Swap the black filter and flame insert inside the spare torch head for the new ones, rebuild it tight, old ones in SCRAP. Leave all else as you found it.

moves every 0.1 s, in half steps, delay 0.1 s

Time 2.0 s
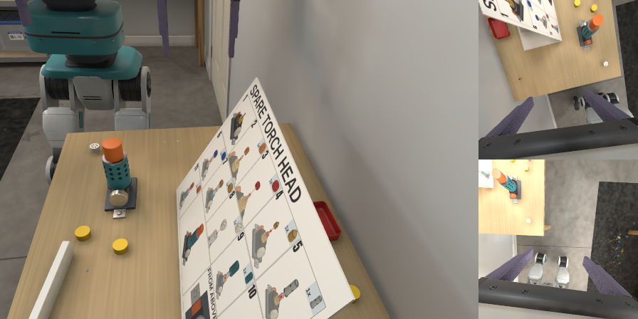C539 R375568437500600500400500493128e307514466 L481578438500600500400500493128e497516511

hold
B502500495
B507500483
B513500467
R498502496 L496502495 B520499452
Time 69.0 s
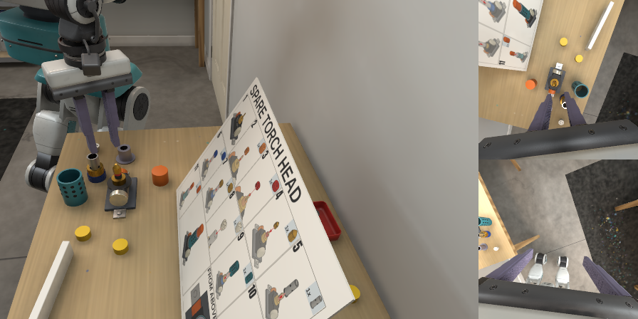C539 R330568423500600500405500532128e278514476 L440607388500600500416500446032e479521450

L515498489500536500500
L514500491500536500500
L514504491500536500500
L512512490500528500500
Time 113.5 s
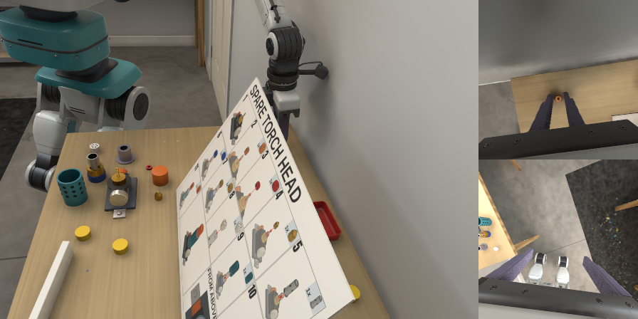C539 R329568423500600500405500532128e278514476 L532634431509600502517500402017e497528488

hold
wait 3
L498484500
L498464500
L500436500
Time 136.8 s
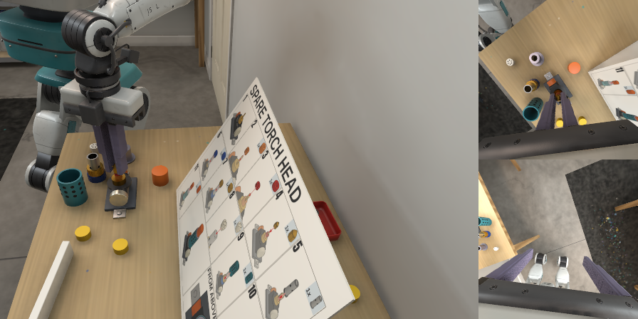C539 R329568423500600500405500532128e278514476 L445617384500600500596500471018e484537447

hold
hold
hold
hold
L500500500500454500500
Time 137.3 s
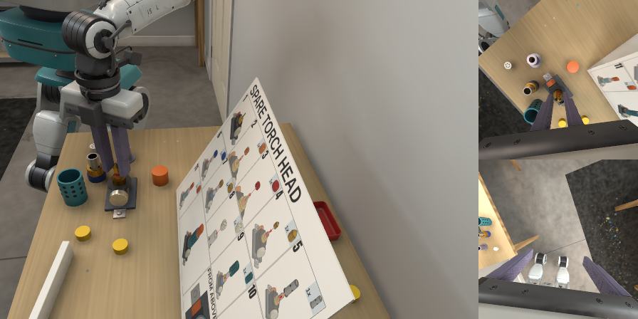C539 R329568423500600500405500532128e278514476 L445618384500600500594500467026e484537447

L500500500500408500500
L500498500500392500500
L500498500500390500500
L500500500500390500500
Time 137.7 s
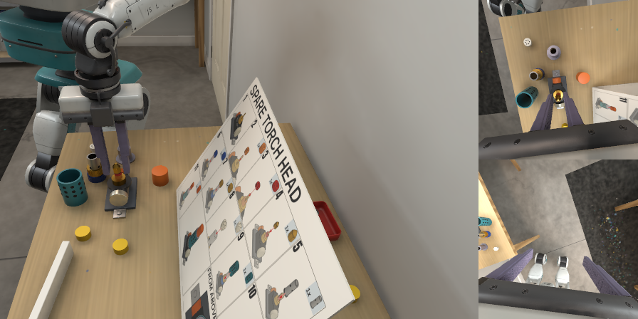C539 R329568423500600500405500532128e278514476 L445618384500600500595500530026e484536447

L500500500500390500500e500498500
L500500500500390500500
L500500500500390500500
L498498500500390500500
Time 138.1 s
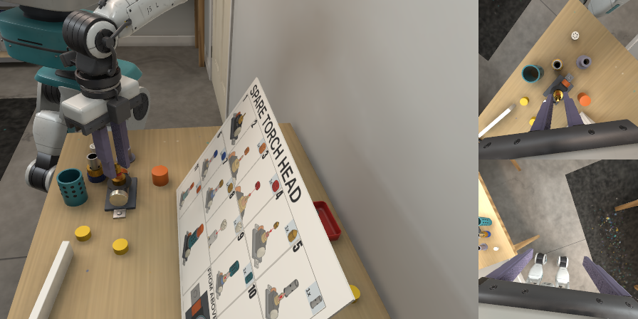C539 R330568423500600500405500532128e278514476 L445618384500600500542500591026e484535447

L500500500500390500500
L500500500500390500500
L500500500500390500500
L500500500500390500500
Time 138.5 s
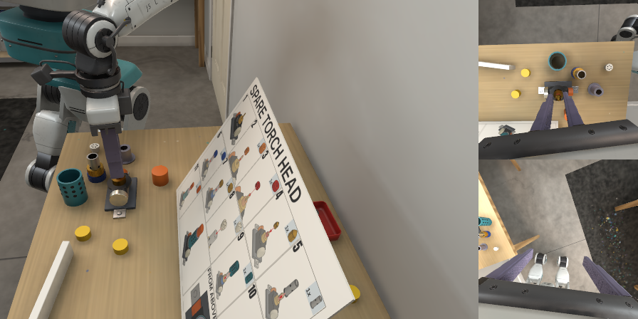C539 R329568423500600500405500532128e278514476 L445618384500600500461500592026e483533447

L500500500502390500500e498496500
L500500500502390500500
L500500500500390500500
L500498500498390500500
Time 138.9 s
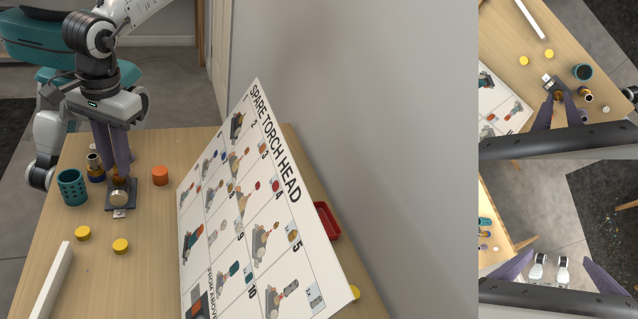C539 R330568423500600500405500532128e278514476 L445618384500600500406500533026e482531447

L500500502500390500500
L500500500500390500500
L500500498500390500500
L500500500500390500500
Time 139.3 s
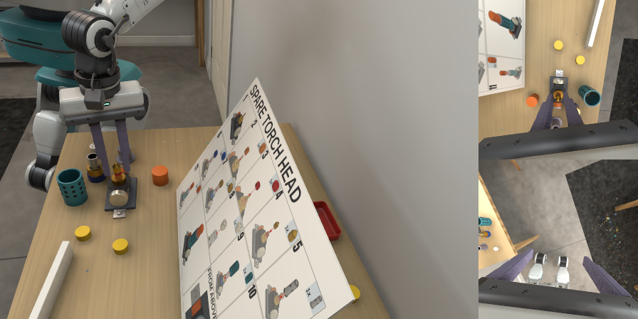C539 R329568423500600500405500532128e278514476 L445618384500600500412500453026e480528447

L500498500500390500500
L500498500500390502500
L500500500500390500500
L500500500500390500500
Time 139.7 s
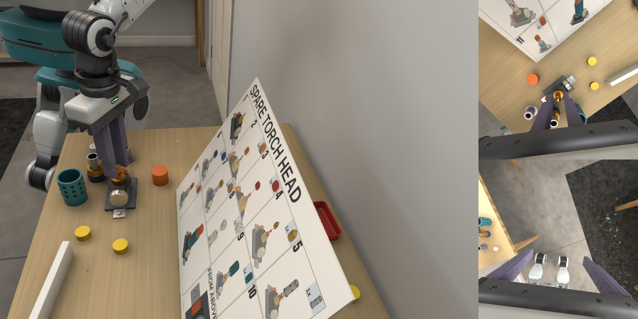C539 R329568423500600500405500532128e278514476 L445617384500600500475500403026e478524447

L500500500500390500500
L500500500500390500500
L500500500500398500474
L500500500500434500500
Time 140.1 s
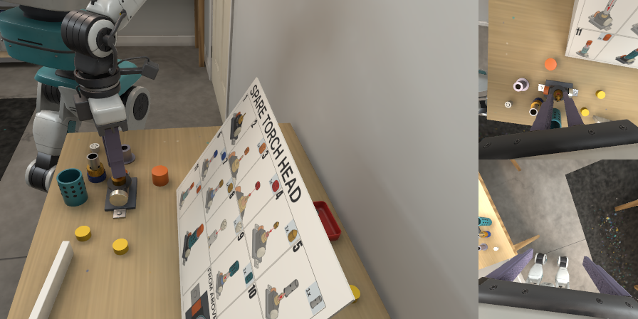C539 R329568423500600500405500532128e278514476 L445617384500600500554500416026e475520446

L500500500500472500500
hold
hold
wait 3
L500500500498546500500
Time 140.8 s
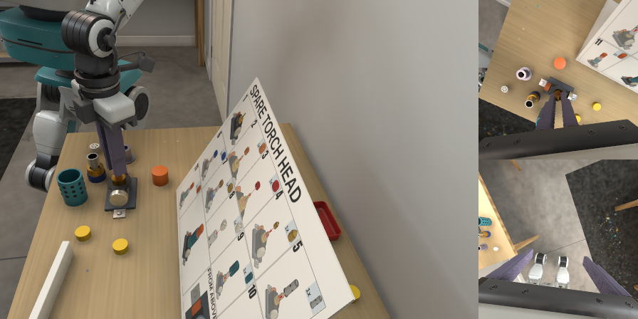C539 R329568423500600500405500532128e278514476 L445617384500600500571500429015e473518446

L500500500498592500500
L500500500500608500500
L500500500500610500500
L500500500500610500500
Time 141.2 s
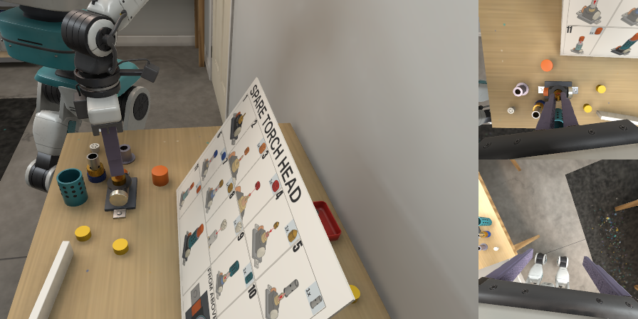C539 R330568423500600500405500532128e278514476 L445617384500600500534500406015e477522446

L500500500500610500500
L500500500500610500500
L500500500500610500500
L500500500500610500500
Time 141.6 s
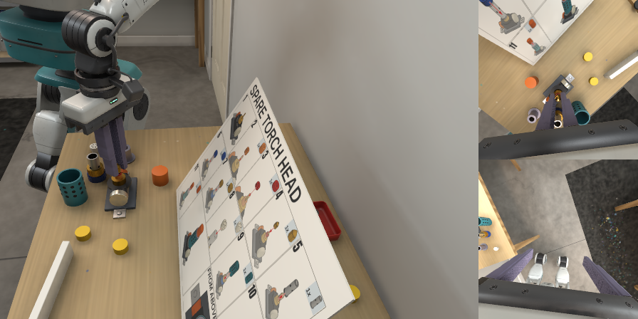C539 R329568423500600500405500532128e277514476 L445617384500600500444500417015e480526447

L500500500500610500500
L500500500500610500500
L500500500500610500500
L500500500500610500500
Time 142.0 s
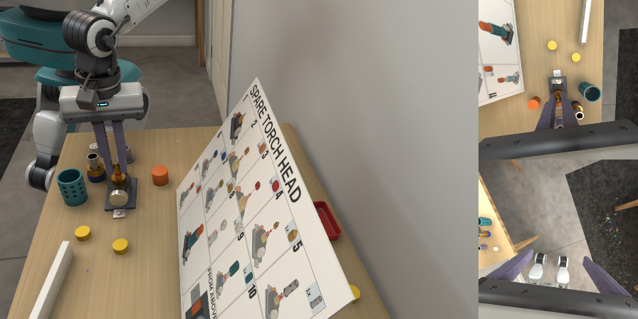C539 R329568423500600500405500532128e277514476 L445617384500600500403500475015e482530447

L500500500500610500500
L500500500500610500500
L500500500500610500500
L500500500500610500500
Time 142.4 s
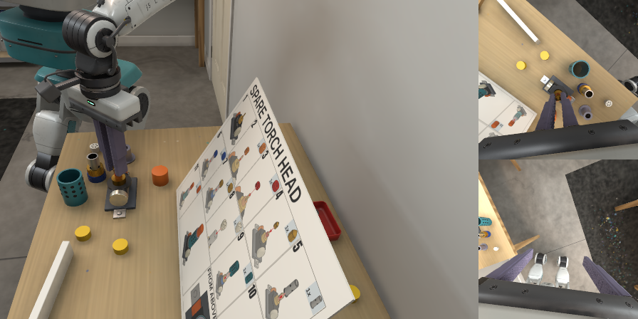C539 R329568423500600500405500532128e277514476 L445617384500600500416500554015e482532447

L500500500500610500500
L500500500500610500500
L500500500500610500500
L500500500500610500500
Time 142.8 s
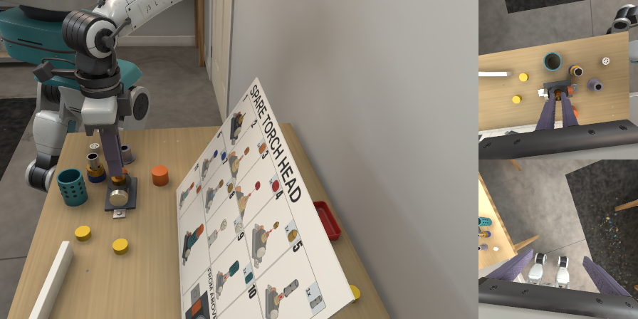C539 R329568423500600500405500532128e278514476 L445618384500600500483500599015e483534447

L500500500500610500500
L500500500500610500500
L500500500500610500500
L500500500500610500500
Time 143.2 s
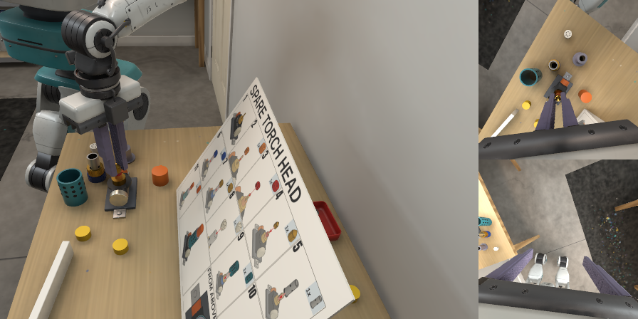C539 R329568423500600500405500532128e278514476 L445618384500600500569500572015e483535447

L500500500500610500500
L500500500500610500500
L500500500500602500511
L500500500500566500500e504510501
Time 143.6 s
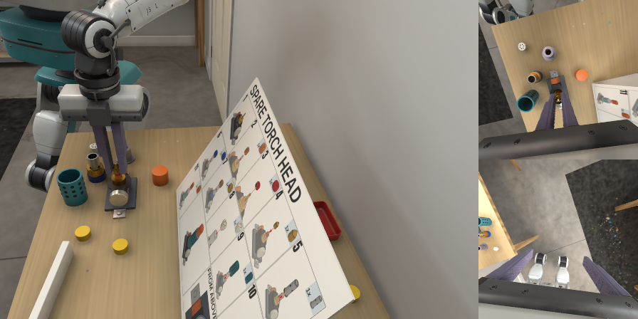C539 R329568423500600500405500532128e278514476 L445618384500600500600500498015e484536447

L500500500500528500500
hold
hold
hold
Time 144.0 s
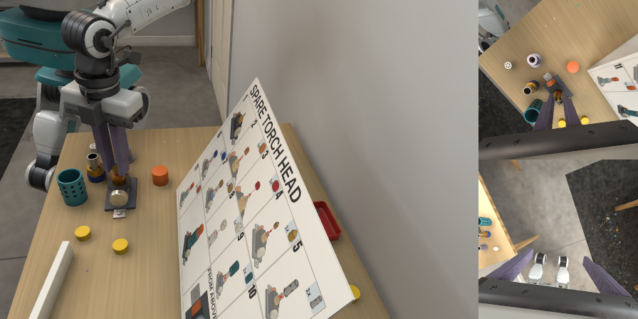C539 R329568423500600500405500532128e278514476 L445618384500600500595500468026e484537447

hold
hold
L500498500500454500500
L500498500500408500500
L500500500500392500500
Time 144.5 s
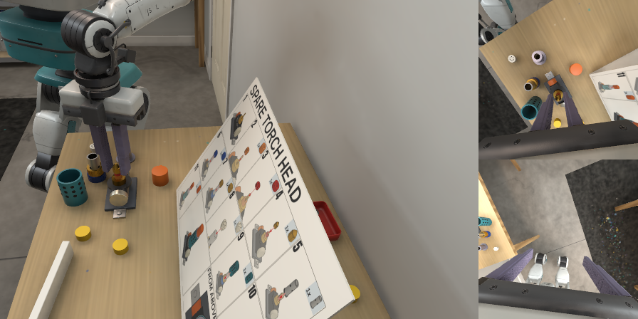C539 R329568423500600500405500532128e278514476 L445617384500600500598500481026e484537447

L500502500500390500500
L500500500500390500500
L500500500500390500500
L500500500500390500500e500496502
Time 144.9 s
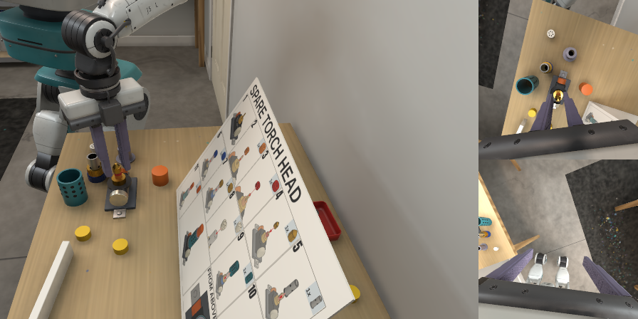C539 R329568423500600500405500532128e278514476 L445617384500600500574500567026e484535447

L500500500500390500500
L500500500500390500500
L500500500500390500500
L500500500500390500500
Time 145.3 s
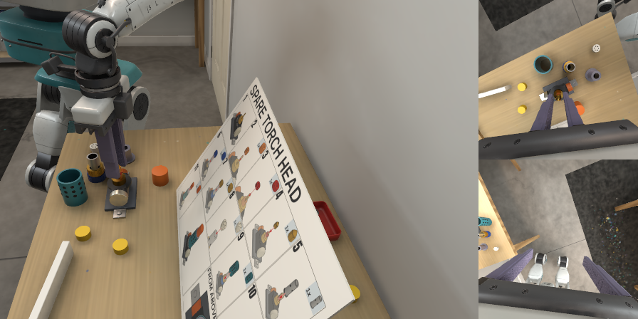C539 R329568423500600500405500532128e278514476 L445618384500600500501500600026e483534447

L500500500500390500500e498496500
L500500500500392500500
L500500502502392500500
L500500500500390500500
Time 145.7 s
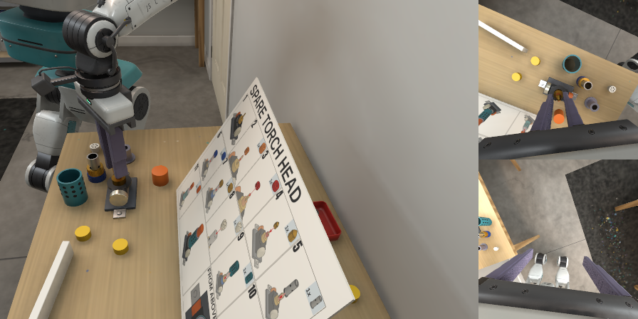C539 R329568423500600500405500532128e278514476 L445618384500600500427500569026e483532447

L500500500500390500500
L500500500500390500500
L500498500500390500500
L500500500500390500500
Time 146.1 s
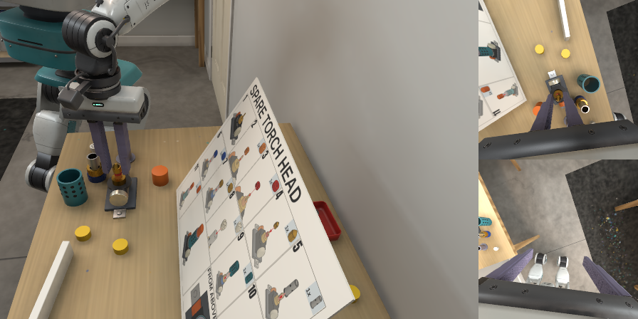C539 R330568423500600500405500532128e278514476 L445617384500600500400500493026e481529447

L500502500500390500500
L500500500500390500500
L500498500500390500500
L500500500500390500500
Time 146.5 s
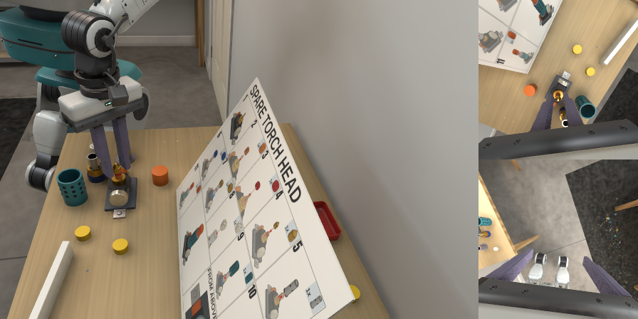C539 R329568423500600500405500532128e278514476 L445618384500600500438500422026e479526447

L500500500500390500500
L500500500500390502500
L500500500500390500500
L500500500500390500500
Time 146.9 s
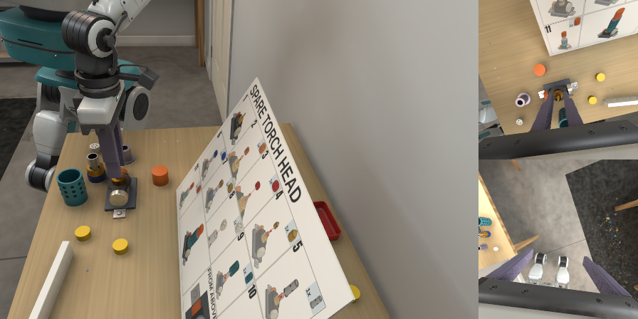C539 R329568423500600500405500532128e278514476 L445617384500600500506500400026e477522446

L500500500500398500474
L500500500500434500500
L500500500500472500500
hold
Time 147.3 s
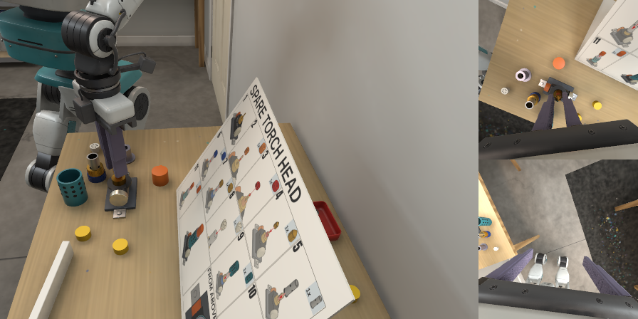C539 R329568423500600500405500532128e278514476 L445618384500600500570500428015e473518446

hold
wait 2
L500500500498546500500
L500500500498592500500
L500500500500608500500
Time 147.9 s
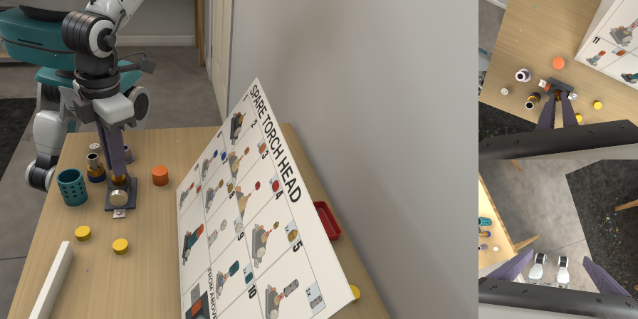C539 R329568423500600500405500532128e278514476 L445618384500600500568500426015e474519446

L500500500500610500500
L500500500500610500500
L500500500500610500500
L500500500500610500500
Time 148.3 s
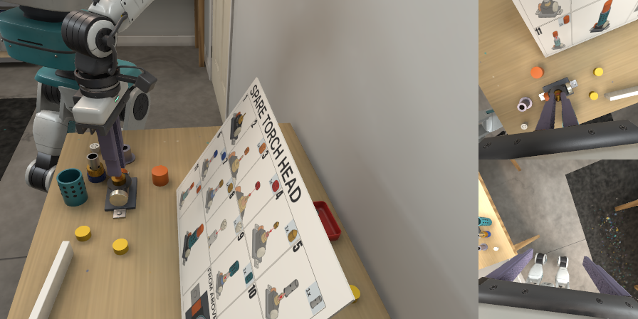C539 R329568423500600500405500532128e278514476 L445618384500600500483500402015e478524447

L500500500500610500500
L500500500500610500500
L500500500500610500500
L500500500500610500500
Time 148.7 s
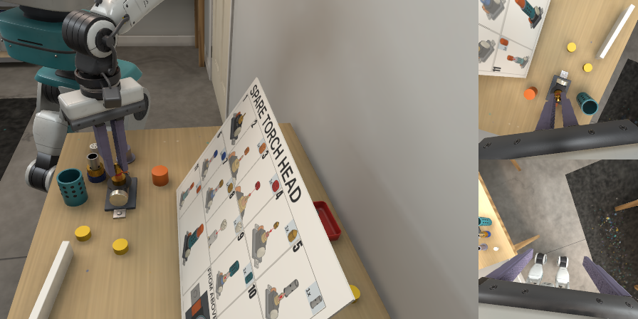C539 R329568423500600500405500532128e278514476 L445618384500600500416500446015e481528447

L500500500500610500500
L500500500500610500500
L500500500500610500500
L500500500500610500500
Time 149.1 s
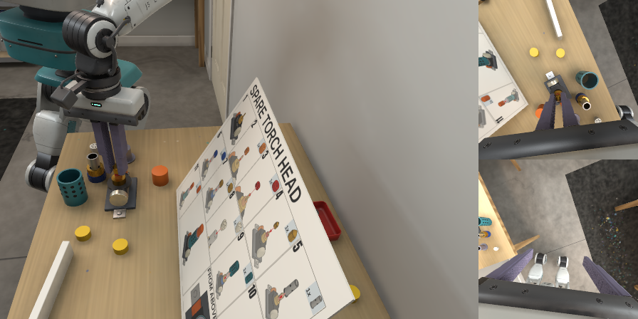C539 R329568423500600500405500532128e278514476 L445618384500600500403500526015e482531447

L500500500500610500500
L500500500500610500500
L500500500500610500500
L500500500500610500500
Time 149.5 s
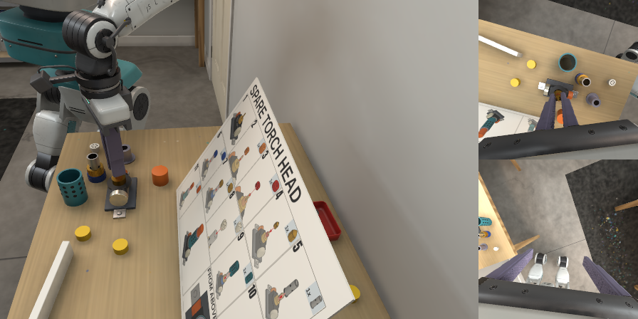C539 R329568423500600500405500532128e278514476 L445618384500600500445500584015e483533447

L500500500500610500500
L500500500500610500500
L500500500500610500500
L500500500500610500500
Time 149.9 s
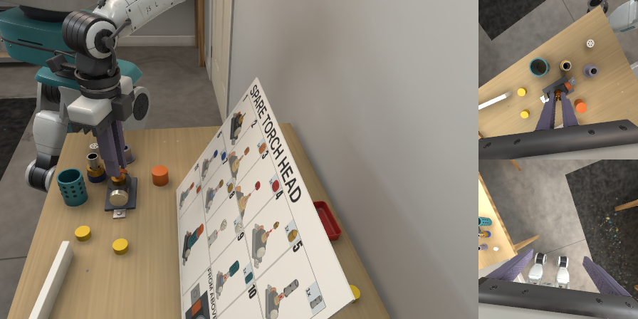C539 R329568423500600500405500532128e278514476 L445618384500600500534500594015e483534447

L500500500500610500500
L500500500500610500500
L500500500500610500500
L500500500500610500500
